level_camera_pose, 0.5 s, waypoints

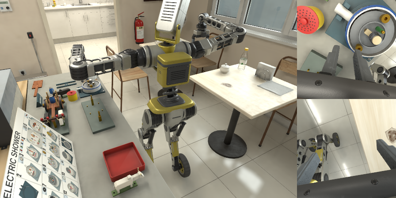R 400 456 1479, 0 100 0, 94 0 34, 110. L -436 578 1144, 0 100 0, 65 0 76, 28. Base. Camera 697, 0 54 84, 100 1 0
R600614620500600500594500534110 L391645536500600500565500576028 B500500500

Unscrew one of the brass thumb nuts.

L398647541500600500592500539028
